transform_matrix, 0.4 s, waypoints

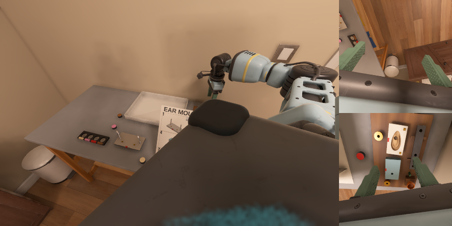R 318 -660 978, 0 0 -100, 69 -73 0, 64. L 458 175 1280, 0 0 -100, 0 100 0, 110. Base. Head -47 44. Camera 91 -61 1430, 49 -53 -69, -74 -68 0
right matrix: 0.728 0.685 -0.003 0.318 0.685 -0.728 -0.001 -0.660 -0.003 -0.001 -1.000 0.978; gripper: 0.064
left matrix: -1.000 0.000 0.002 0.458 0.000 1.000 -0.002 0.175 -0.002 -0.002 -1.000 1.280; gripper: 0.110
base: 0.000 0.000 0.000
head: -0.827 0.764

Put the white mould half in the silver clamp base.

right matrix: 0.925 0.380 0.004 0.317 0.380 -0.925 -0.005 -0.660 0.002 0.006 -1.000 0.856
left matrix: -1.000 0.000 0.002 0.459 0.000 1.000 -0.002 0.175 -0.002 -0.002 -1.000 1.281
head: -0.824 0.764
